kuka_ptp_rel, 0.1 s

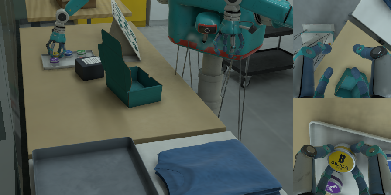R joints 59 88 -109 58 -42 37 30, 380 -748 825, 24 -10 -97, -35 92 -18, 45, tips 0 -29 123, 29 0 123, 0 29 123, -29 0 123. L joints 75 71 -46 125 -74 104 118, 355 260 1091, 2 1 -100, 71 70 1, 56, tips 0 35 123, 35 0 123, 0 -35 123, -35 0 123. Torso joints 458. Base. Camera 1691 945 1629, -70 -56 -45, -64 77 2

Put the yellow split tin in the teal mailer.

R: PTP_REL {A1 2.17, A2 1.72, A3 -0.76, A4 2.09, A5 -1.93, A6 0.58, A7 1.65}
R: GRIP(30.0)
L: PTP_REL {A1 -0.04, A2 0.07, A3 0.03, A4 0.04, A5 0.02, A6 -0.03, A7 -0.03}
L: GRIP(55.7)
